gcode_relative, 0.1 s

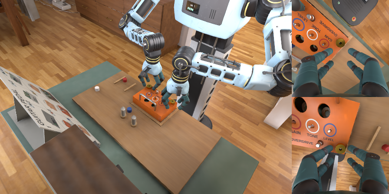R 342 -54 81, -3 0 -100, 23 -97 -1, 34, tips 19 -25 131, 19 26 131, -19 26 131, -19 -26 131. L 386 111 101, -1 0 -100, -64 77 0, 35, tips 19 26 131, 19 -26 131, -19 -25 131, -19 26 131. Base. Camera 875 367 665, -54 -46 -71, -68 73 5

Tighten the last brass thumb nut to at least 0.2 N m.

T1 G91 G1 X0.0 Y0.0 Z0.0 A0.0 B0.0 C0.0 S35.9
T2 G91 G1 X-4.5 Y0.5 Z-0.6 A0.1 B-0.1 C11.9 S35.1
